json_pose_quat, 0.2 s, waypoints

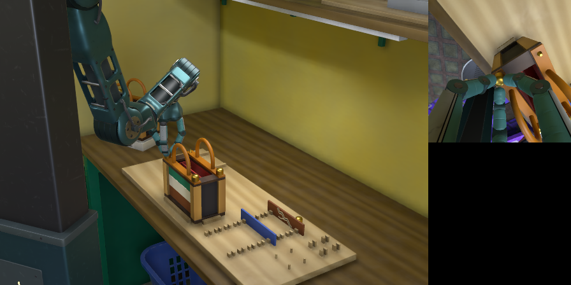R 447 1 174, 0 -1 -100, -20 -98 1, 13, tips 0 -15 153, 13 8 153, -13 7 153. Base. Camera -843 -684 813, 85 36 -39, 38 -92 -1
{"arm": {"position": [0.447, 0.001, 0.174], "rotation": [0.003, 0.995, -0.102, 0.002], "gripper": 0.013, "thumb": [0.000, -0.015, 0.153], "index": [0.013, 0.008, 0.153], "middle": [-0.013, 0.007, 0.153]}, "base": [0.000, 0.000, 0.000]}

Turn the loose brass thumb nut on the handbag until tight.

{"arm": {"position": [0.448, 0.001, 0.168], "rotation": [0.003, 0.987, -0.158, 0.001], "thumb": [0.000, -0.015, 0.152], "middle": [-0.012, 0.007, 0.152]}}
